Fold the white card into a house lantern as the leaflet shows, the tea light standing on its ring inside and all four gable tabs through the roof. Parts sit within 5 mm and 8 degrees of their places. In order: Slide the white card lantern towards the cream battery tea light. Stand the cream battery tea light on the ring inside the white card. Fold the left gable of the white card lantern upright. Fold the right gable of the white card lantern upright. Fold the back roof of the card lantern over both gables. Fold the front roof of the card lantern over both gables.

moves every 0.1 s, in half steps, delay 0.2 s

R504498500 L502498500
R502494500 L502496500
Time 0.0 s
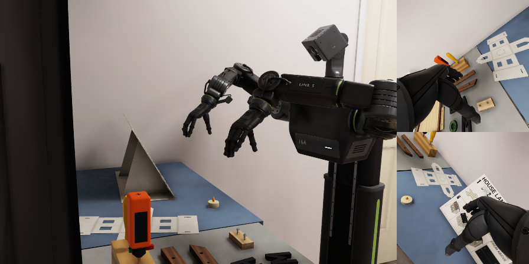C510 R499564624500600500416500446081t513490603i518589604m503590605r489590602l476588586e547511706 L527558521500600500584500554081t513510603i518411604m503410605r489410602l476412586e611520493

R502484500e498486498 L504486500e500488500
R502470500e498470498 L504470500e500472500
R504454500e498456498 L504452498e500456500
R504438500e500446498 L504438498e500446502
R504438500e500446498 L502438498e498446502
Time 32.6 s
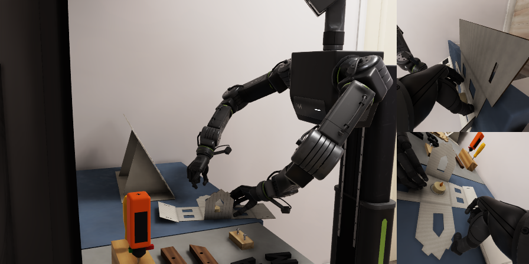C510 R501609595498600493452493413031t513509591i513569592m505536563r492534556l482533550e539535678 L527618562424564491518507402055t509493604i515426605m503426605r490424602l477423591e566551479

R524532523
hold
hold
hold
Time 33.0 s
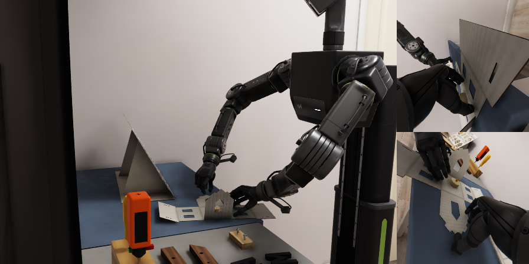C510 R507617601494599487462486409031t513509591i513569592m505536563r492534556l482533550e544534682 L527618562424564491518507402055t509493604i515426605m503426605r490424602l477423591e566551479

hold
hold
hold
R501500496
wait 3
R500502500
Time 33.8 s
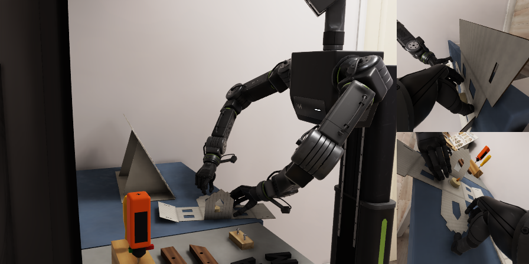C510 R507617601494599487462486409031t513509591i513569592m505536563r492534556l482533550e544534682 L527618562424564491518507402055t509493604i515426605m503426605r490424602l477423591e566551479

R501512498
R501520496
R502520491
R501512487
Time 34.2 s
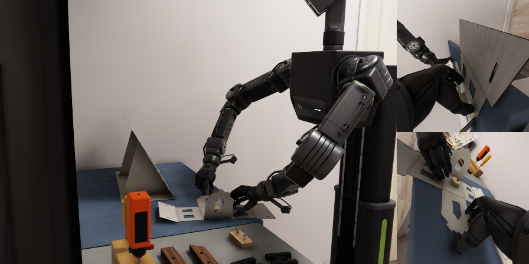C510 R507618601494599487462486409031t513509591i513569592m505536563r492534556l482533550e544534681 L527618562424564491518507402055t509493604i515426605m503426605r490424602l477423591e566551479

R502504485
R504502483
R502492485
R502480489
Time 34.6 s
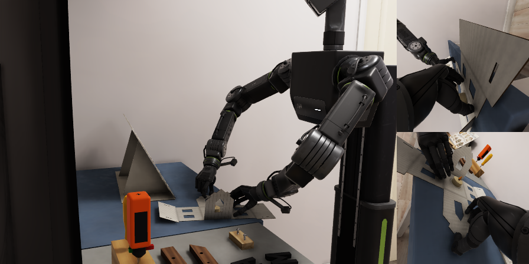C510 R507620599494599487462486409031t512509591i513569592m505536563r492534556l482533550e543536680 L527618562424564490518507402055t509493604i515426605m503426605r490424602l477423591e566551479

R502466489
R502456489t503502499
R502452485
R503450481
